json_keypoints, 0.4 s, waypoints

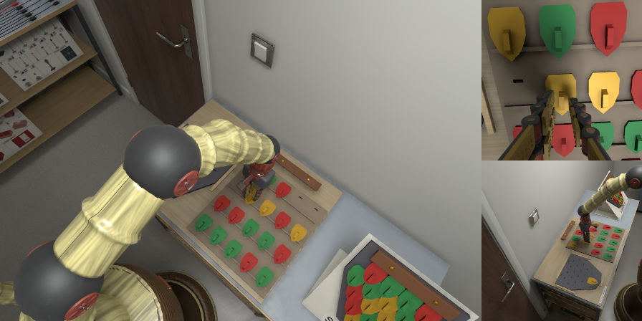R 606 -28 67, -12 -1 -99, 0 -100 0, 20. Base. Camera 284 -223 1042, 36 29 -89, 65 -76 2
{"arm": {"points": [620.3, -27.2, 185.9, 605.5, -7.8, 66.7, 605.6, -47.8, 66.9]}, "base": [0.0, 0.0, 0.000]}

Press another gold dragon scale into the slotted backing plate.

{"arm": {"points": [622.6, -26.6, 172.7, 607.7, -7.5, 53.5, 607.8, -47.5, 53.8]}}
